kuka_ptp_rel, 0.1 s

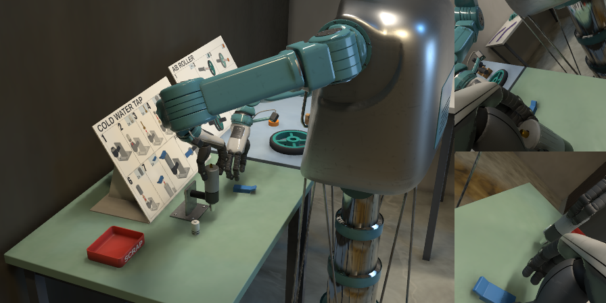R joints 34 22 -58 86 66 -62 -51, 368 -24 63, 0 0 -100, -5 100 0, 37, tips 15 21 124, 21 73 126, 4 72 125. L joints 75 43 -104 95 113 -49 -73, 369 135 139, 0 1 -100, 33 94 1, 33, tips 16 -22 124, 21 -70 125, 4 -70 125. Torso joints 480. Base. Camera -300 1354 886, 41 -80 -44, -89 -45 -1

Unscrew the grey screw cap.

L: PTP_REL {A1 2.87, A2 1.18, A3 -4.76, A4 3.51, A5 -5.43, A6 7.24, A7 12.18}
L: GRIP(18.0)
L: SET_thumb({thumb_x -0.5, thumb_y -1.2, thumb_z 0.0})
L: SET_index({index_x -0.4, index_y 1.3, index_z -0.1})
